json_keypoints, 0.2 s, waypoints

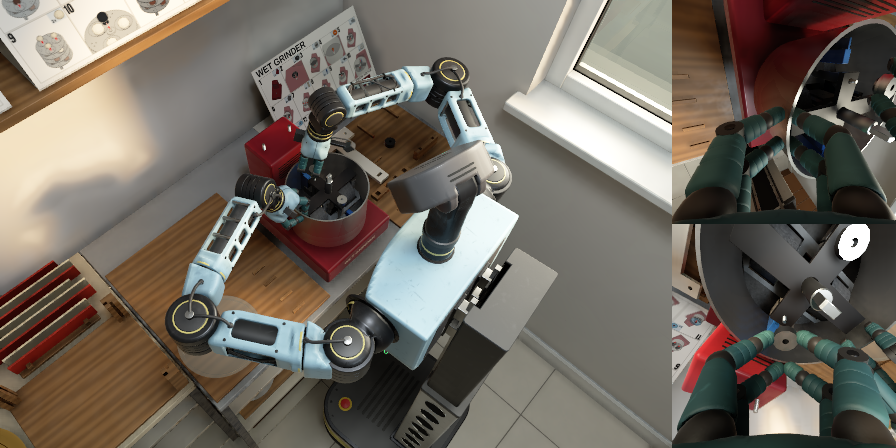R 469 -114 256, 19 11 -98, -54 84 -1, 19, tips 19 -16 131, 19 19 131, -19 7 127, -19 -7 127. L 423 -11 212, -4 -46 -88, -8 -88 47, 0, tips 19 8 131, 19 -6 130, -19 -7 130, -19 7 130. Base. Camera -91 482 1311, 32 -41 -85, -78 -63 1
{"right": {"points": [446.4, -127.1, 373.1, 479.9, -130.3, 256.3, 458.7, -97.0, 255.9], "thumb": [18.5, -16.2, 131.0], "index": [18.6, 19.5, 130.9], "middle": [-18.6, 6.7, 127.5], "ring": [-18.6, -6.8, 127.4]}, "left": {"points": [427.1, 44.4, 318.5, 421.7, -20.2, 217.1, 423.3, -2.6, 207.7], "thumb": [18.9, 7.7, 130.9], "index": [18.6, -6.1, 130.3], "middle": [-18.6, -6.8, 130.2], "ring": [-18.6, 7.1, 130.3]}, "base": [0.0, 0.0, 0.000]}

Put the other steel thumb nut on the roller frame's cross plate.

{"right": {"points": [445.4, -127.3, 361.5, 474.9, -123.3, 244.6, 461.3, -102.3, 244.5], "thumb": [18.5, -13.2, 130.1], "index": [18.6, 12.5, 129.0], "middle": [-18.6, 11.8, 129.5], "ring": [-18.6, -11.9, 129.4]}, "left": {"points": [426.4, 43.3, 321.3, 421.4, -20.8, 219.5, 423.0, -3.2, 210.3], "thumb": [19.3, -12.3, 119.8], "index": [17.6, 20.4, 113.8], "middle": [-19.6, 19.5, 114.1], "ring": [-19.6, -22.7, 108.3]}, "base": [0.0, 0.1, 0.000]}
